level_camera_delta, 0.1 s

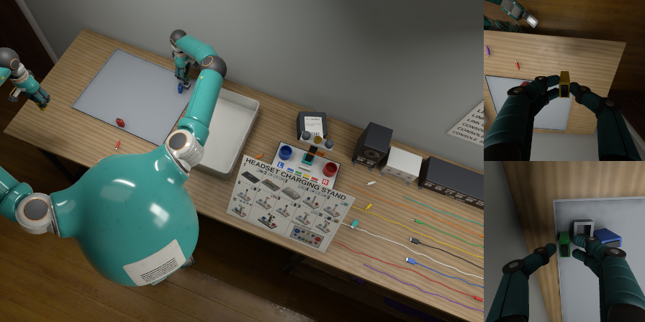R -184 1436 1095, 2 100 2, -39 3 -92, 24, tips 0 -21 146, 12 20 147, -12 20 146. L -679 1208 775, 0 100 1, -94 0 35, 11, tips 0 15 145, 12 -14 146, -12 -13 147. Base. Camera 1492, 5 91 42, 100 -6 0

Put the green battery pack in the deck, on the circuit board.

R500500500500500500498t500502500i500498500m500498500 L500500500500500500489t500489496i500510496m500510496
